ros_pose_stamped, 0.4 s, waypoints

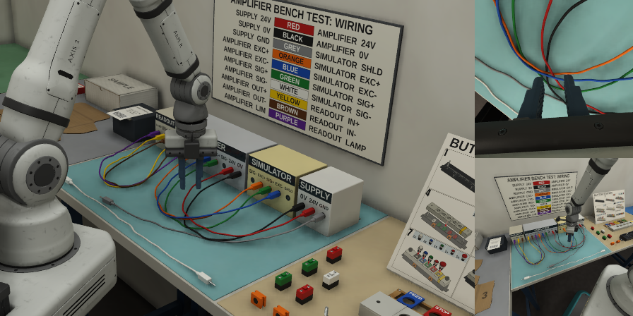R 436 -137 90, 0 0 -100, 47 -88 0, 24. Base. Camera -719 -658 700, 86 31 -40, 35 -94 4
pose: {position: {x: 0.4362, y: -0.1372, z: 0.0898}, orientation: {x: 0.971, y: 0.241, z: -0.002, w: 0.002}}
gripper: {position: 0.0238}
base: {forward: 0.0000, left: 0.0000, turn_left: 0.000}

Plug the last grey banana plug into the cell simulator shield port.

pose: {position: {x: 0.4242, y: -0.0081, z: 0.0872}, orientation: {x: 0.894, y: 0.449, z: 0.000, w: -0.001}}
